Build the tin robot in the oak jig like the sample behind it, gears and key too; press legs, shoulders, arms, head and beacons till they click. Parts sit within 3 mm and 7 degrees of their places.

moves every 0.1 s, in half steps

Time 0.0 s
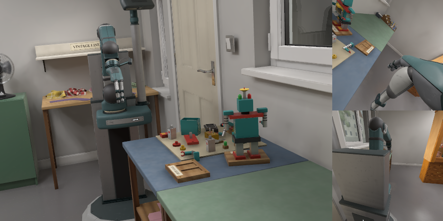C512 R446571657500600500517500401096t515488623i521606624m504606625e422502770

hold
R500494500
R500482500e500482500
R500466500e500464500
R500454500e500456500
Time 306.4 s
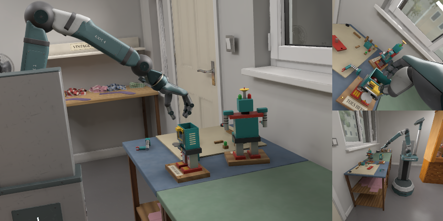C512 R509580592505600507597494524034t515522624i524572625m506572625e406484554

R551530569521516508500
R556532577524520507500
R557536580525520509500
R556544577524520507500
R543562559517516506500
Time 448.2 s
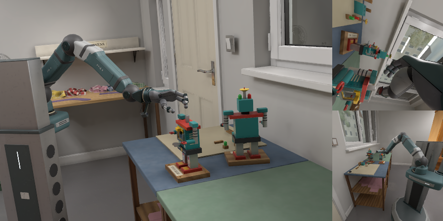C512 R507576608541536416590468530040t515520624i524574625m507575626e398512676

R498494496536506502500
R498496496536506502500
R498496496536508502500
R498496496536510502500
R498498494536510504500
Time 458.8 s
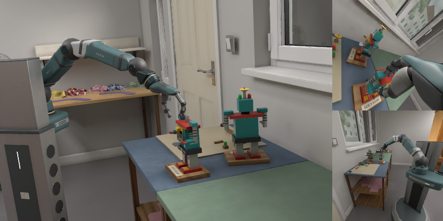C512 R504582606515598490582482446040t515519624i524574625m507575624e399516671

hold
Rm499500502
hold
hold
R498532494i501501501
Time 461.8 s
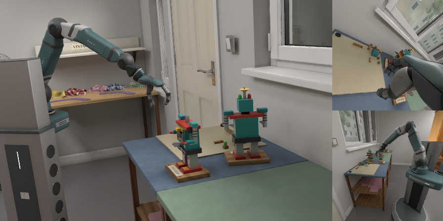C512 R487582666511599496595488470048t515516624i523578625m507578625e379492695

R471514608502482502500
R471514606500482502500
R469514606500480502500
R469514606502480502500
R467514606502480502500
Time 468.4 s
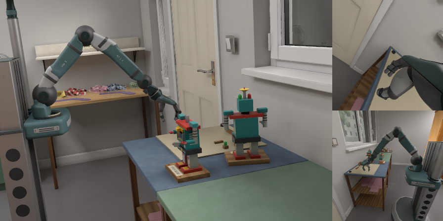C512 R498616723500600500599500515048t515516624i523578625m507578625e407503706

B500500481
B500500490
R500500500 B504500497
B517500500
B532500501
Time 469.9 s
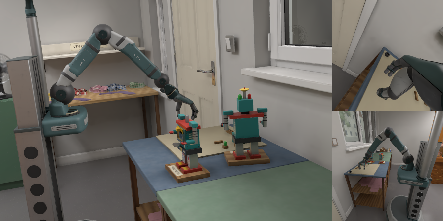C512 R519616722500600501599500512048t515516624i523578625m507578625e428503706

R526500506
R555500514500498500500
R575502520
R584500524500498500500
R588500524
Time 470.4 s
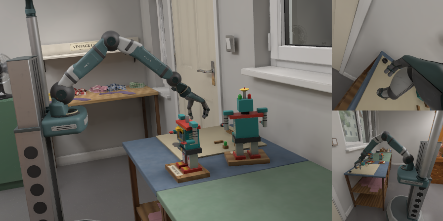C512 R536616727499600500599501513048t515516624i523578625m507578625e436511708

R588500524501498498500
R588500524
R588500524499498497500
R587500523
R579500522501498498500
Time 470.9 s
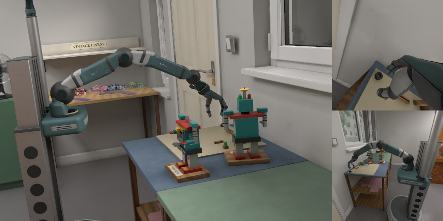C512 R560616733499600500599501515048t515516624i523578625m507578625e449532711

R561498517
R543498513
R522498505
R508500502
hold
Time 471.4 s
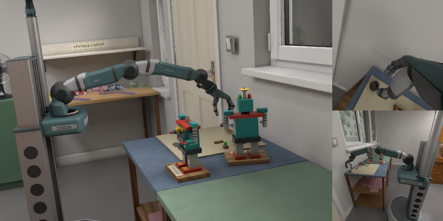C512 R568616735500600501599500515048t515516624i523578625m507578625e454548713

R500498500
R500502500
R500524500
R500546500498498499500
R500556500
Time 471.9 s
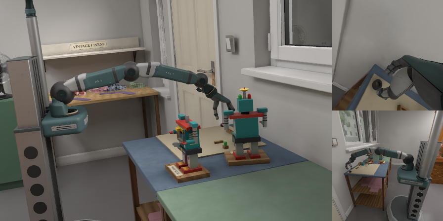C512 R568623735500600500599500516048t515516624i523578625m507578625e455550713

R498552499
R500540500
R500528500
R500516500
hold
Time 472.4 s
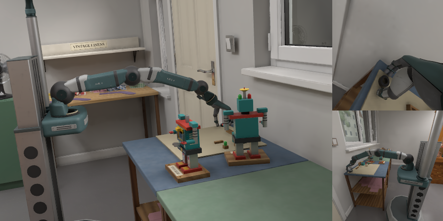C512 R568631735500600500599500516048t515515624i523578625m507578625e456555713

hold
Rt500505500i500495500m500495500
hold
Rt500505500m500495500
Rt500505500i500496500m500495500
Ri500496500m500495500
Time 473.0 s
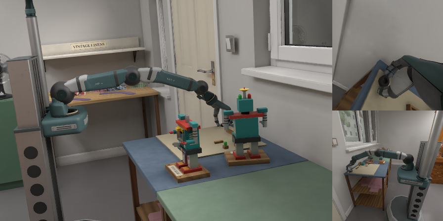C512 R568631735500600500599500516038t515520624i523573625m507572625e456555713

Rt500504500i500496500m500495500
Rt500505500i500496500m500495500
Rt500505500i500496500m500495500
Rt500505500i500496500m500495500
Rt500506500i500496500m500495500
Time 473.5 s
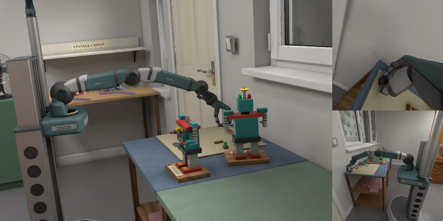C512 R568631735500600500599500516027t515524625i523566625m507565626e456555713

Rt500501499i500496500m500500499
Rt500505499i500499500m500498499
Rt501511497i500497499m500495498
Rt502517496i499495498m499492497
R501498498t502518495i499493498m499492497
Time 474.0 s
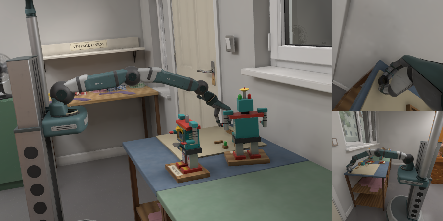C512 R568631735500600500599500516024t515526624i524565625m507564625e456555713

R498478495
R494456486500502500500t501516496m500492497
R484450456500506500500i499492498
R474458427500510500500
R468464412500512500500
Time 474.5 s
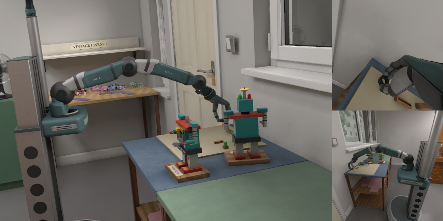C512 R565622726501600500599499512023t515527624i524565625m506564625e453541709

R465464409500514500500
R464466408500514500500
R464466406500514500500
R467466405499514502500
R467466405499514502500
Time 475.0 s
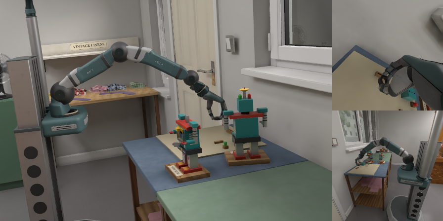C512 R555612702501600500600499499023t515527624i524565625m506564625e445523699

R464468406500514500500
R465466404500514500500
R465466404500516500500
R465468404499516502500
R465466404499516502500
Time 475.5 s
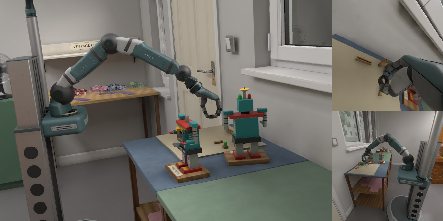C512 R546603676502600500599498485023t515527624i524565625m506564625e437513689

R466466407500516500500
R467466405500516500500
R465468404500516500500
R465466404498516499500
R464466406500516500500
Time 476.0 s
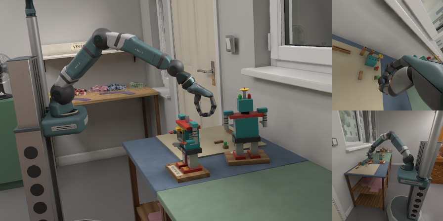C512 R537594651502600500595498470023t515527624i524565625m506564625e430507681

R463466405499516502500
R465466404500516500500
R465466404498516499500
R464466406498516499500
R464466406500516500500
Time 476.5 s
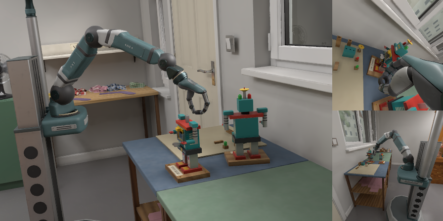C512 R527585626502600499589498455023t515527624i524565625m506564625e424504674

R463466405500516500500
R464468403500516500500
R464466406500516500500
R465468409498514499500
R467470414498512499500
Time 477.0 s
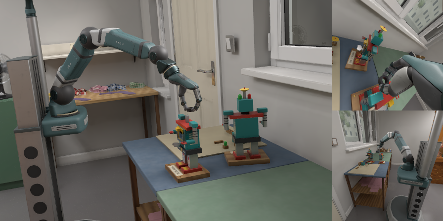C512 R518576601502600498582497442023t515527624i524565625m506564625e420506665

R472476430500510500500
R480484450500508500500
R488492474
hold
hold
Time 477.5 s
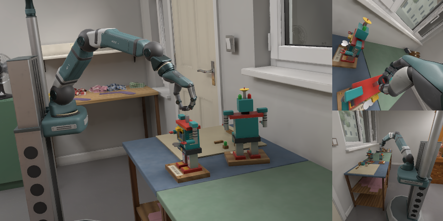C512 R514572590502600498578497438023t515527624i524565625m506564625e419507661

hold
R503514499
R504526500
R504524502t500515496i498491497
R502514501
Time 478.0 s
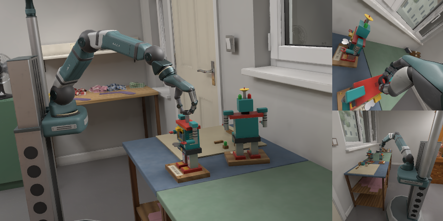C512 R514576590502600498578497438023t515527624i523565625m506564625e420508661

R500510500
R500508500
hold
hold
R500496500
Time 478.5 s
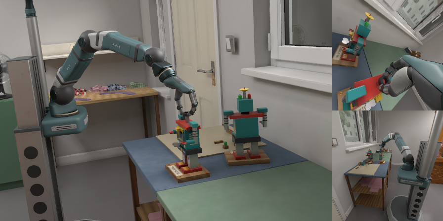C512 R514577590502600498578497438023t514526624i523565625m506564625e421509660

R500490500
hold
hold
hold
R500502500
R501506503501502498500
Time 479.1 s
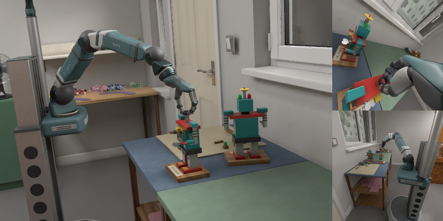C512 R514576590502600498578497438023t514526624i523565625m506564625e420508661

R501508503
R500506500
R500504500
hold
hold
hold
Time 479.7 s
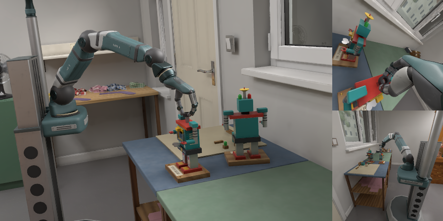C512 R514578590503600498578497437023t514526624i523565625m506564625e420509661

R500512500
R500524500
R500530500
R500528500
R500516500
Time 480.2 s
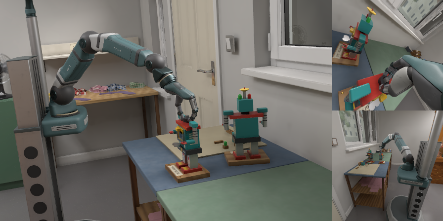C512 R514584590503600498578497437023t514526624i523565625m506564625e421510660

hold
hold
Rt501508499i500496499m500496499
Rt501500500i500499500m500499500
R500502500t500498500i500502500m500502500
R500502500t500496500i500504500m500504500
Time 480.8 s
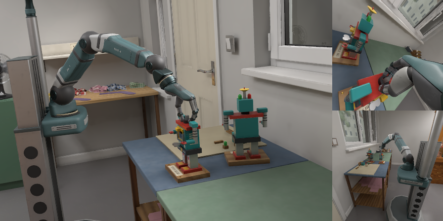C512 R514584590503600498578497437025t515525624i523566625m506565626e421510660

Rt500493500i500508500m500510500
Rt500492500i500507500
Rt501492500
Rm500501500
R500490500
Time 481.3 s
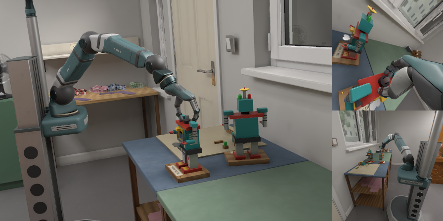C512 R515584590503600499578497437041t515518624i523574625m506574626e422510660

R500472500
R500458500t500501500
R500460500t500503500
R500474500t500504500
R500488500
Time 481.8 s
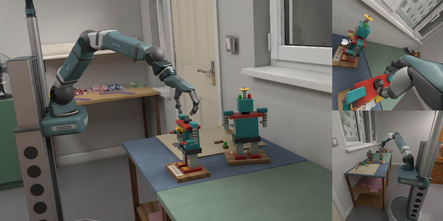C512 R515576590503600498578497437041t515518624i523574625m506574626e420508661

hold
hold
hold
R495500533500496500500t500489500i500511500m500512500
R491502567500494500500
R488500590501492498500
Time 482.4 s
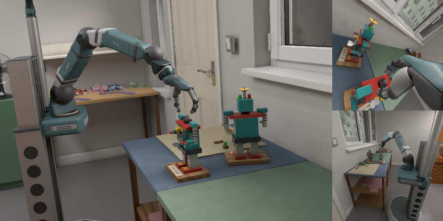C512 R513576597503600499579497439055t515513624i524582625m506582626e418504665

R485502600503492499500
R485502605504492500500
R486502607504490500500
R488502608503490499500
R488502608504490500500
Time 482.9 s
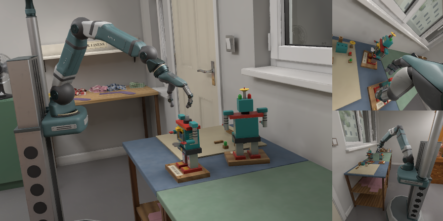C512 R509576625505600501584497446061t515509624i523585625m506585626e409493678

R486502607504488500500
R486502607504488500500
R488502608504486500500
R488502608504486500500
R488502608504486500500
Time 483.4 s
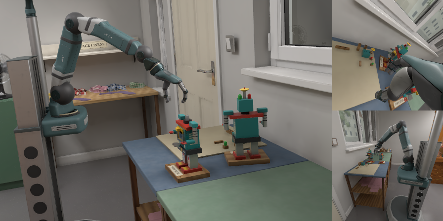C512 R505577654505600505590498457061t515509624i523585625m506585626e400488689

R488502608504484500500
R488502608504484500500
R487502610504484500500
R487502610504482500500
R487504610504482500500
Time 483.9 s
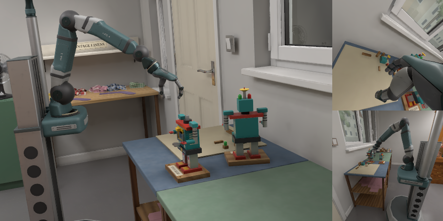C512 R501578682504600509596498471061t515509624i523585625m506585626e394485696

R487502610504482500500
R487502610504480500500
R487502610504480500500
R488502613504480500500
R486502612504480500500
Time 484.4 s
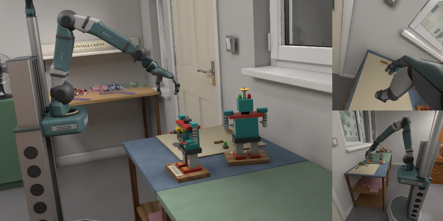C512 R498578711503599512599499489061t515509624i523585625m506585626e390484700

R486502612504482502500
R487502610505482503500
R488502604504482502500
R490502582503486499500
R493502559503490499500
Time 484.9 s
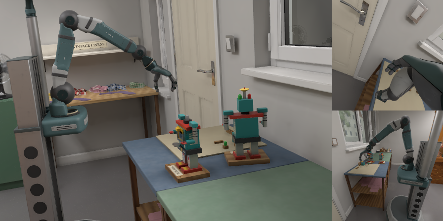C512 R494579737499599515600500505061t515509624i523585625m506585626e391484704

R496500534
R497500514
hold
R499500502500500500500
B499500500
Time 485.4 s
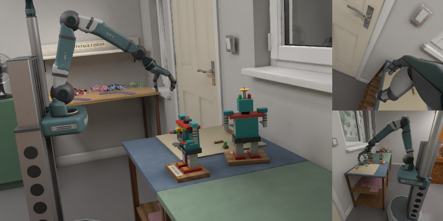C512 R493579741499599516600500508061t515509624i523585625m506585626e392484705

B491500500
B480500500
B474500500
B479500500
B491500501
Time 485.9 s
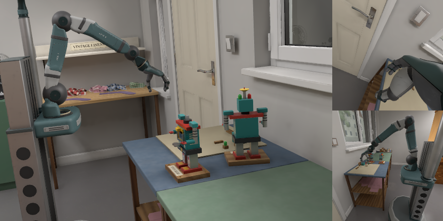C512 R484579740499599516600500508061t515509624i523585625m506585626e383484704

B500500504
B502500510
B500500518
B499500524
B500500530
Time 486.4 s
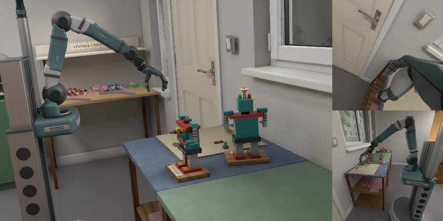C512 R482579746498599516599500512061t515509624i523585625m506585626e382485705

R502500501 B500500535
B500500541
B500500547
B500500552
R499500502 B500500556
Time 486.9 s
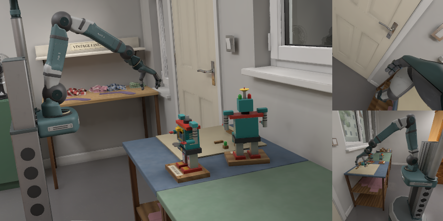C512 R472579768495599516596500528061t515509624i523585625m506585626e380485711

B500500561
B500500566
R500500500500500500500 B500500569
B500500572
B500500575
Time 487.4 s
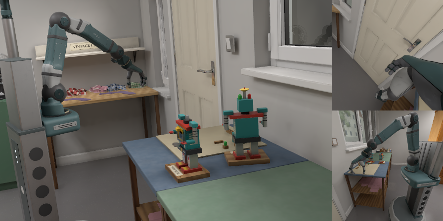C512 R450579797492599514586500552061t515509624i523585625m506585626e375485718

B500500578
B500500581
B500500583
R498500501 B500500584
B500500585
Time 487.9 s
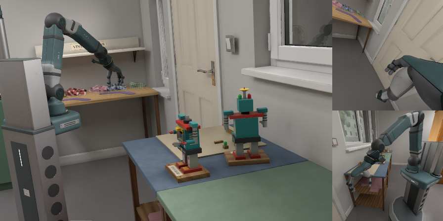C512 R414579823488599511566500575061t515509624i523585625m506585626e367485726

B500500585
B500500585
B500500585
B500500584
B500500582
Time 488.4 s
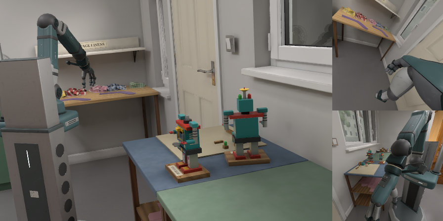C512 R370579837485599506539500592061t515509624i523585625m506585626e357485730

B500500579
B500500577
B500500575
B500500571
B500500567
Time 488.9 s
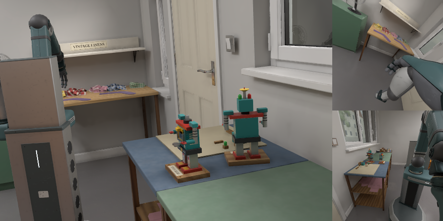C512 R329579837484599502510500599061t515509624i523585625m506585626e346485731

B500500563
B500500559
R502500501 B500500555
B500500549
B500500544
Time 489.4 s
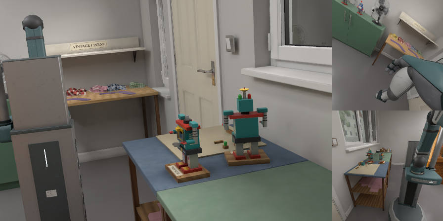C512 R298579830484599498489500599061t515509624i523585625m506585626e339485730

B500500538
B500500533
B500500527
B500500521
B500500514
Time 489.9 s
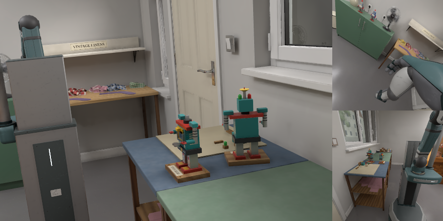C512 R283579823484599496477500597061t515509624i523585625m506585626e335485728

R502500501 B500500508
B499500503
B494500500
R501498498 B487500499
B479500500
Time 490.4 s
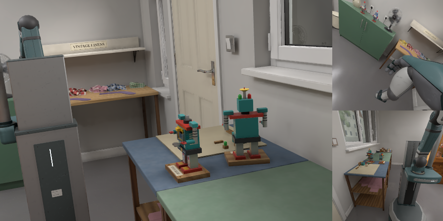C512 R282579820484599496476500597061t515509624i523585625m506585626e335485726

B472500500
B465500500
B458500500
B452500500
B446500501
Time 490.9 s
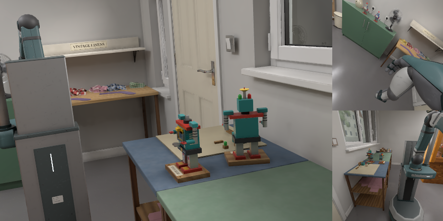C512 R289579801484599496476500597061t515509624i523585625m506585626e342484706

R500500500 B441500501
B438500501
B434500500
B432500500
B430500501
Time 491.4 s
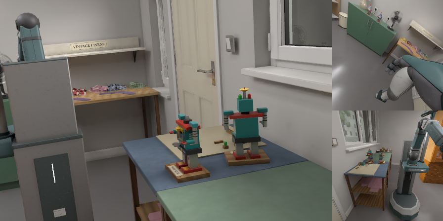C512 R299579768484599496475500597061t515509624i523585625m506585626e352485674

B429500501
B429500501
B430500501
B431500501
B434500500
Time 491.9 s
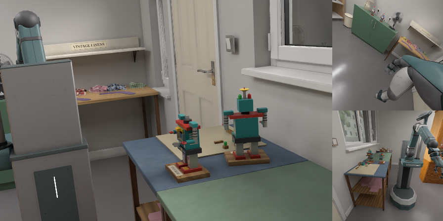C512 R311579731484599496475500597061t515509624i523585625m506585626e365485637

B437500500
B442500501
B446500501
B451500500
B457500500
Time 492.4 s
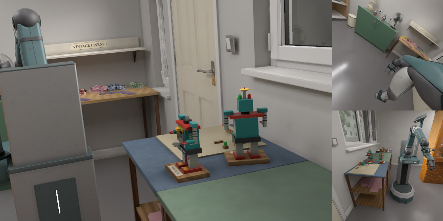C512 R321579701484599496475500597061t515509624i523585625m506585626e375485608

B465500500
B472500501
B479500500
B486500500
B493500500
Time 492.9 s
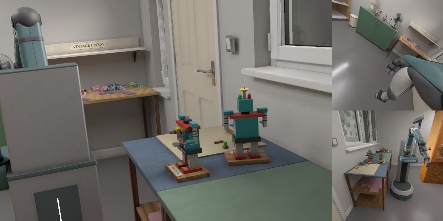C512 R326579687484599496475500597061t515509624i523585625m506585626e379485594

B498500497
B501500492
B501500484
B500500477
R503500500 B500500469
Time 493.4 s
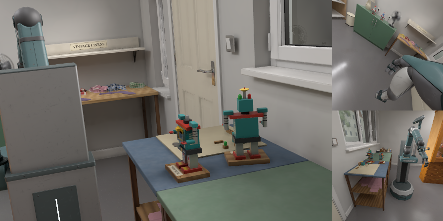C512 R331579690484599497479500598061t515509624i523585625m506585626e381485594

B500500463
B500500457
B500500452
B500500446
R502500501 B500500440
